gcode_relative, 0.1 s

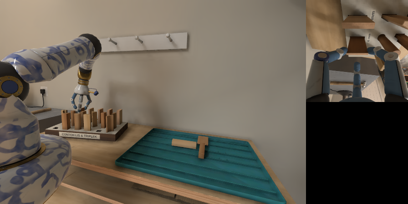R 571 293 123, -5 18 -98, -96 27 10, 49, tips 0 -35 147, 31 19 146, -23 13 145. Base. Camera -142 -452 314, 93 34 -15, 35 -94 3

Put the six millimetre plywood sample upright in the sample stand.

G91 G1 X0.0 Y0.0 Z0.0 A0.0 B0.0 C0.0 S53.8
M100 (thumb) 0.0 -1.1 0.1
M100 (index) 1.0 0.4 0.1
M100 (middle) -1.0 0.5 0.0
